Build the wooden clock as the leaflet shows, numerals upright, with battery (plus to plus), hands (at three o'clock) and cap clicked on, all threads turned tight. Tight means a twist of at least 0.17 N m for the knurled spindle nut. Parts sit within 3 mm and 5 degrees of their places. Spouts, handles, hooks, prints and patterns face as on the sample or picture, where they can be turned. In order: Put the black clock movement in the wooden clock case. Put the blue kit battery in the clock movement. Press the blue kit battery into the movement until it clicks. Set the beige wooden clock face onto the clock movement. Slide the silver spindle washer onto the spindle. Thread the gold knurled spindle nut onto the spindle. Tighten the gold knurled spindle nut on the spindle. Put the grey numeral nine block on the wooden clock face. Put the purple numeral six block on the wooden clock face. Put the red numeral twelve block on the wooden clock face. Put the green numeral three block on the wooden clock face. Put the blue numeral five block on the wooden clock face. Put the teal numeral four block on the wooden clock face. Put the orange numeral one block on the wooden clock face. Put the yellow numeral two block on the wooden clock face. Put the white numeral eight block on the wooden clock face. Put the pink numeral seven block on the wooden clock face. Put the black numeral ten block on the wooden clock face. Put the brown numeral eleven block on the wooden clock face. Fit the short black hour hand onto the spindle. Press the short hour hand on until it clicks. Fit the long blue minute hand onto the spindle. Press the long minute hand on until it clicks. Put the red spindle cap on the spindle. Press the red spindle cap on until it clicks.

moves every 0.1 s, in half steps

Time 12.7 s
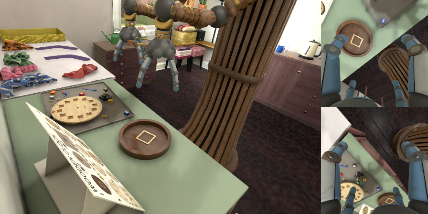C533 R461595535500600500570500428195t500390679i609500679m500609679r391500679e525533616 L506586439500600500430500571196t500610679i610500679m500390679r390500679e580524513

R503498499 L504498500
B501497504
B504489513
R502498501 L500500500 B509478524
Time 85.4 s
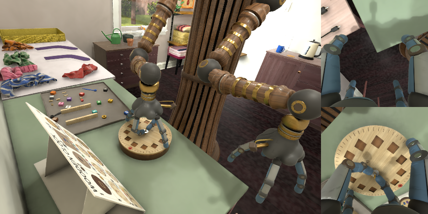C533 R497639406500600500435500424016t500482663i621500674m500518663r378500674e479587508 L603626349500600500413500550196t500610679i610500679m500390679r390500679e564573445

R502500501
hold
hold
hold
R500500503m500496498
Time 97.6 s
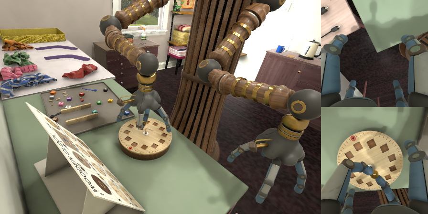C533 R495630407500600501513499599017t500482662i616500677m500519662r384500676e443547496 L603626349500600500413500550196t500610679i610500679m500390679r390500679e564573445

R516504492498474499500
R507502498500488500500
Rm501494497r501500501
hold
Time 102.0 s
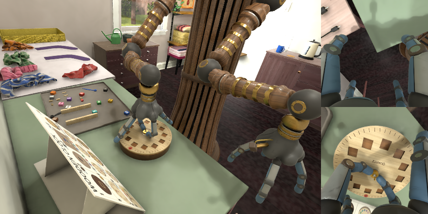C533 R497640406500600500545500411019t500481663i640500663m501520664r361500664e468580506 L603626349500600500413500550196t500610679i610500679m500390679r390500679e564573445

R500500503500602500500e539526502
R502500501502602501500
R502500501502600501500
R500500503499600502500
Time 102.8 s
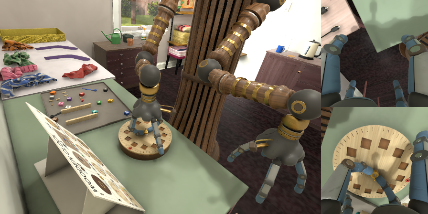C533 R497640406500600500409500458019t500481662i640500663m500520663r362500664e487591508 L603626349500600500413500550196t500610679i610500679m500390679r390500679e564573445

R500498503500602500500
R500498503499602502500
R502500501499602502500
R502498501499600502500e521502493
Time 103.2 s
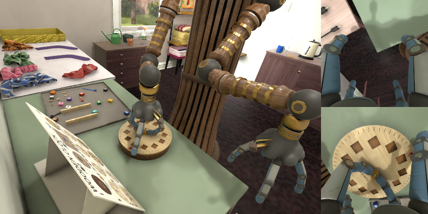C533 R497640406500600500407500536019t500481663i640500663m500520663r362500664e494593508 L603626349500600500413500550196t500610679i610500679m500390679r390500679e564573445

R502498501500596500500
R499500502500596500500
R500500503499596502500
R500498503499586502500
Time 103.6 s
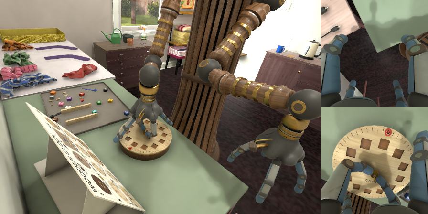C533 R497640406500600500456500590019t500481663i640500663m500520663r362500664e499594508 L603626349500600500413500550196t500610679i610500679m500390679r390500679e564573445

R502498501500570500500
R502498501500544500500
hold
hold
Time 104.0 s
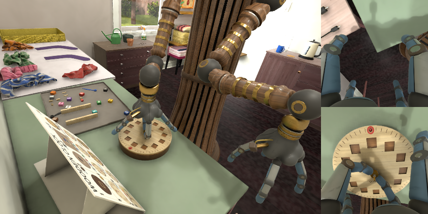C533 R497640406500600500482500598019t500481663i640500663m500520663r362500664e502595507 L603626349500600500413500550196t500610679i610500679m500390679r390500679e564573445

R499498502m500498499
R499496502500500500500t500501500i502500499m500499500r498500498
Rt500499500i501500500m500501500r499500500
R502494501
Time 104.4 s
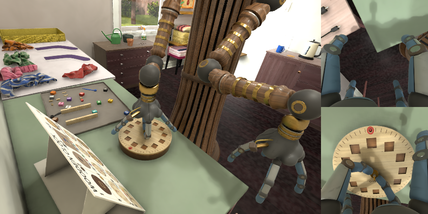C533 R497640406500600500482500598020t500480663i641500662m500520663r362500665e502595507 L603626349500600500413500550196t500610679i610500679m500390679r390500679e564573445

R502486501t500498499m500502499e488496493
R500478503t500497500i499500501m500503500r500500501
R498476503t500495500i503500498m500505500r497500498
R500476503i504500496r495500496
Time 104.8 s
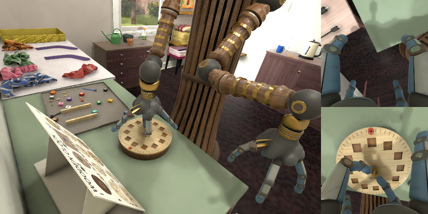C533 R497636406500600500482500598028t500476663i640500663m500524663r360500663e500594507 L603626349500600500413500550196t500610679i610500679m500390679r390500679e564573444

R502474501i505500495r495500495
R500476503i505500496r495500496
R500486503i505500496
Rr495500496
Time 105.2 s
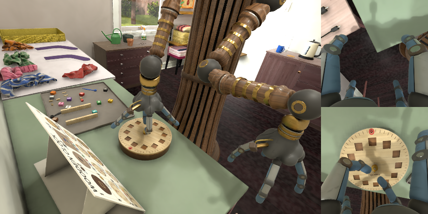C533 R497632406500600500481500598031t500475662i643500660m500526663r357500661e500594506 L603626349500600500413500550196t500610679i610500679m500390679r390500679e564573444

R499498502i504500496
hold
hold
hold
Rt500496503i499500501m500504502r502500501
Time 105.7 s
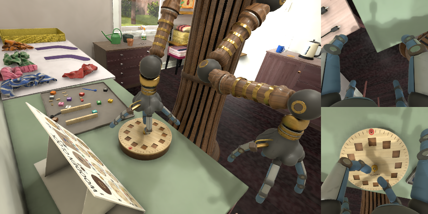C533 R497632406500600500481500598031t500475662i646500657m500526663r354500658e500594505 L603626349500600500413500550196t500610679i610500679m500390679r390500679e564573445

Rt500478514i490500508m500521513r510500508
Rt500450520i477500516m500547519r522500515
Rt500433514i469500519m500566515r530500518
Rt500441502i473500514m500559504r527500514
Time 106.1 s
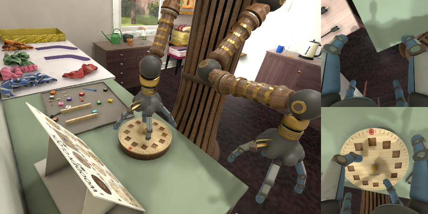C533 R497632406500600500481500598122t500427683i626500672m500569683r374500672e500594505 L603626349500600500413500550196t500610679i610500679m500390679r390500679e564573445

Rt500463496i484500507m500541496
Rt500484496
hold
hold
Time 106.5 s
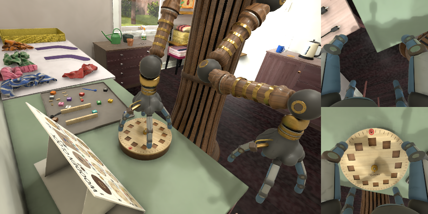C533 R497632406500600500481500598195t500390679i610500679m500609679r390500679e500594505 L603626349500600500413500550196t500610679i610500679m500390679r390500679e564573445

R500498503500496500500t500510500i494500500m500494500r506500500
R500498503500486500500t500514500i488500500m500488500r511500500
R500498500500466500500t500512500i488500500m500488500r512500500
R500498500500444500500t500507500i489500500m500489500r511500500
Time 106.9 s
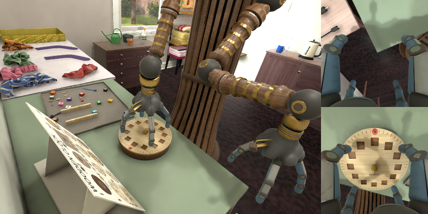C533 R497632406500600500468500595175t500403679i599500679m500598679r401500679e499593505 L603626349500600500413500550196t500610679i610500679m500390679r390500679e564573445

R500500503500422500500t500504500i488500500m500489500r511500500
R500500503500408500500t500504500i488500500m500489500r511500500e472490501
R500498503498402499500t500505500i488500500m500489500r511500500
R500498503498400499500t500507500i488500500m500489500r511500500
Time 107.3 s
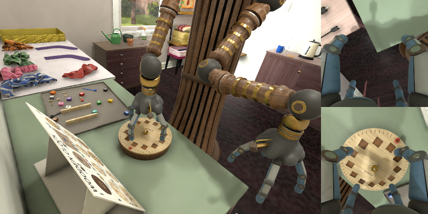C533 R497632406500600500416500554156t500409679i585500679m500585679r414500679e494592506 L603626349500600500413500550196t500610679i610500679m500390679r390500679e564573445

R500498503500398500500t500508500i488500500m500489500r511500500e465488496
R499498502500398500500t500508500i488500500m500489500r511500500
R499498502500398500500t500509500i488500500m500488500r512500500
R500498503500398500500t500509500i488500500m500488500r512500500e461482495
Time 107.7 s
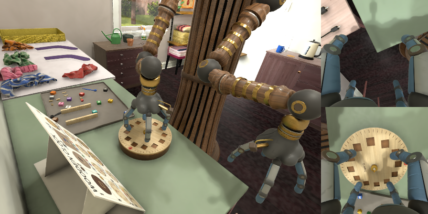C533 R497632406499600500403499476133t500419679i571500679m500572679r427500679e487590506 L603626349500600500413500550196t500610679i610500679m500390679r390500679e564573445

R500498503501400498500t500509500i488500500m500488500r512500500
R499498502501400498500t500509500i488500500m500488500r512500500
R499498502501400498500t500511500i488500500m500488500r512500500e459476494
R499498502500398500500t500512500i488500500m500488500r512500500
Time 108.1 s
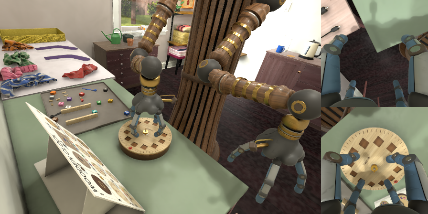C533 R497632406500600500448500414106t500431679i557500679m500557679r442500679e478586506 L603626349500600500413500550196t500610679i610500679m500390679r390500679e564573445

R500498503498398499500t500512500i488500500m500487500r513500500e455470493
R500498503500400497500t500512500i488500500m500487500r513500500
R499498502501400498500t500512500i487500500m500487500r513500500
R502498501500398500500t500513500i487500500m500487500r513500500
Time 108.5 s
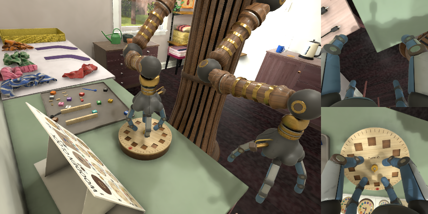C533 R497632406500600500525500403075t500447679i542500679m500542679r457500679e469580505 L603626349500600500413500550196t500610679i610500679m500390679r390500679e564573445

R502496501500398500500t500513500i487500500m500487500r513500500e454460487
R500498503500398500500t500513500i494500500m500494500r511500500
R499498502501398498500t500513499i494500499m500493499r507500499
R500498503501398498500t500512499r504500499
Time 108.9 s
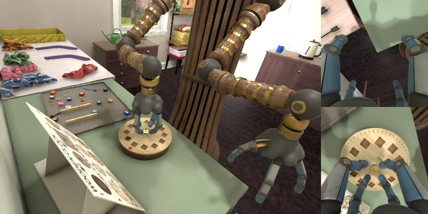C533 R497632406500600500587500451048t500464679i531500679m500532679r470500679e459571503 L603626349500600500413500550196t500610679i610500679m500390679r390500679e564573445

R500496503500398500500t500506497i487500495m500487495r512500495e464456485
R500498503498398499500t500501500i498500500m500499500r501500500
R500498500500400497500t500500501i499500500m500499500r501500500
R500498500501400498500t500510496i489500494m500488494r512500494e472452481
